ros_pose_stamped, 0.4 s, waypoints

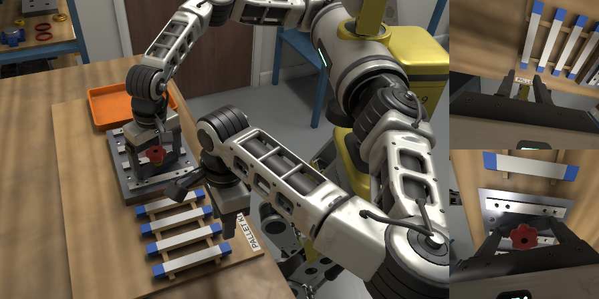R 471 85 913, 0 0 -100, 77 64 0, 96. L 328 298 964, 0 0 -100, 34 -94 0, 38. Base. Camera 340 728 1520, -2 -75 -67, -100 3 0
right_pose: {position: {x: 0.4710, y: 0.0849, z: 0.9126}, orientation: {x: 0.422, y: 0.906, z: 0.000, w: 0.001}}
right_gripper: {position: 0.0957}
left_pose: {position: {x: 0.3284, y: 0.2979, z: 0.9645}, orientation: {x: -0.985, y: -0.173, z: 0.001, w: 0.000}}
left_gripper: {position: 0.0382}
base: {forward: 0.0000, left: 0.0000, turn_left: 0.000}

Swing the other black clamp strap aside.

right_pose: {position: {x: 0.4707, y: 0.0851, z: 0.9050}, orientation: {x: 0.570, y: 0.822, z: -0.001, w: 0.000}}
right_gripper: {position: 0.0854}
left_pose: {position: {x: 0.3285, y: 0.2978, z: 0.9645}, orientation: {x: -0.985, y: -0.173, z: 0.001, w: 0.000}}
